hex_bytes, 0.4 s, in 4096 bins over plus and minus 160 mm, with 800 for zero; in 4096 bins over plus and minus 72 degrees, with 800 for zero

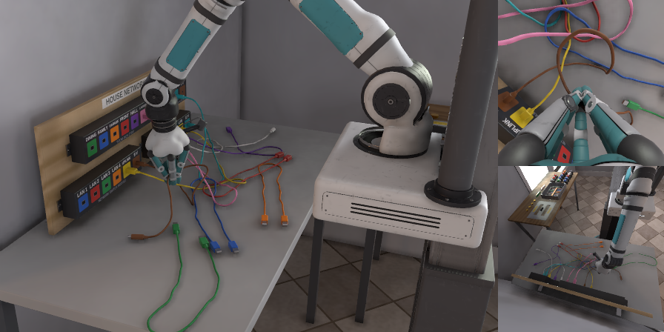R -177 625 1296, 8 98 19, -36 21 -91, 1, tips 0 -5 150, 9 -1 151, 4 8 151, -7 9 152, -9 -2 151. Base. Camera 707, 1 41 91, 100 -3 0

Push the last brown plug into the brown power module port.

8057FC80F800800800F62800800800800800800800800800800800800800800800800800800
